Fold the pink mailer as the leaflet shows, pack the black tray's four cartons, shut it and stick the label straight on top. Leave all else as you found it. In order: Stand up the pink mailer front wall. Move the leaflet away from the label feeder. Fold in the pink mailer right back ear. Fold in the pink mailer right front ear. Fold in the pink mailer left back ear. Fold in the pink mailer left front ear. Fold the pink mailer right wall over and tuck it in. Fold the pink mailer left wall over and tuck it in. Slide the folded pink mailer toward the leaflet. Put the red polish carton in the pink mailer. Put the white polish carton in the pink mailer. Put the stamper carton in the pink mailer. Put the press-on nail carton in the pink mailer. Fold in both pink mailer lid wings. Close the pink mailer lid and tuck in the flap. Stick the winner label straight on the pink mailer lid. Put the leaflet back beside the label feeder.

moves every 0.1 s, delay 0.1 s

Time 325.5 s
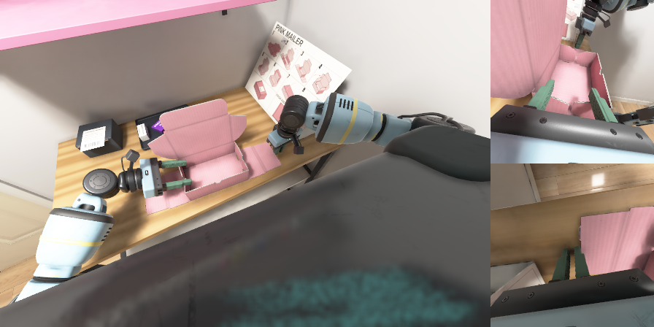C557 R532636354491598516415500447011e606573313 L454622322586536537539499408066e400606225

R491488496510505514500
R490486494504510514500
R487486493498512514500
R486488493494511513500 L500516495
R485492492489506513500
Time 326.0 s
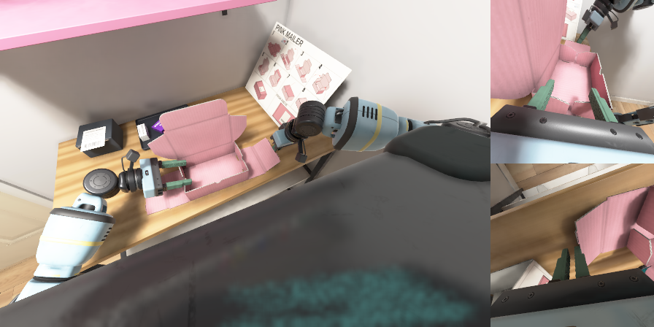C557 R528629352473593526409483463011e614571307 L454622322586536537539499408066e400606225

R485498491485500512516e500497501
R487506491484494508500
R491508493483492505532
R496509494483492503500
R498505496484493503521
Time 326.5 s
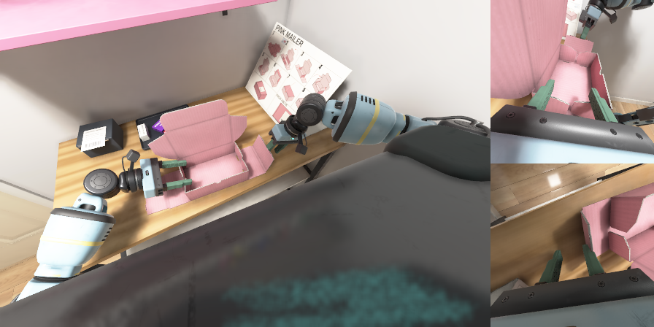C557 R524630348459591495415460465044e611571310 L454622322586536537539499408066e400606225

R497500496487495504500
R496494497492497506512
R492491496494499510500
R487490494495500512500
R481489492495500511500 L500516496
